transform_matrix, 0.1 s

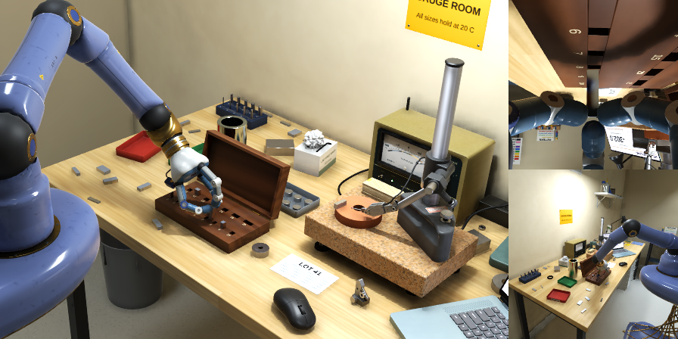R 523 -23 68, 3 -77 -63, 88 -28 38, 7, tips 0 -13 133, 11 6 133, -7 4 131. Base. Camera -438 -1040 942, 64 60 -48, 70 -72 3
matrix: 0.475 0.879 0.028 0.523 0.569 -0.282 -0.772 -0.023 -0.671 0.383 -0.635 0.068; gripper: 0.007; thumb: 0.000 -0.013 0.133; index: 0.011 0.006 0.133; middle: -0.007 0.004 0.131
base: 0.000 0.000 0.000

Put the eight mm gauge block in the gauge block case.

matrix: 0.474 0.880 0.029 0.523 0.569 -0.281 -0.773 -0.023 -0.672 0.383 -0.634 0.066; gripper: 0.003; thumb: 0.000 -0.011 0.132; index: 0.009 0.003 0.131; middle: -0.008 0.004 0.131
